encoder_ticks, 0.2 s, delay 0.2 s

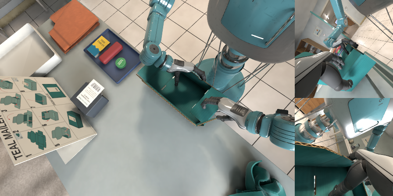R joints 34 25 -42 92 93 -82 -103, 369 -39 832, 7 47 -88, -70 65 30, 96, tips 15 -12 123, 21 106 124, 4 106 125. L joints 40 51 -50 112 87 -50 -56, 422 122 879, 21 -23 -95, 1 97 -24, 54, tips 16 -21 124, 20 -93 125, 4 -86 125. Torso joints 309. Base. Camera 621 91 1463, -10 -32 -94, -71 69 -15
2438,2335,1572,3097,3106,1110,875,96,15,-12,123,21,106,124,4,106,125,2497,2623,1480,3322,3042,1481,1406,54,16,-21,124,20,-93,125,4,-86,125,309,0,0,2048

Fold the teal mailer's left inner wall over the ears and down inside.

2427,2329,1576,3063,3125,1108,864,88,31,-7,124,21,106,125,3,103,126,2518,2571,1447,3318,2958,1468,1482,45,16,-22,125,21,-84,125,4,-79,125,308,0,0,2048
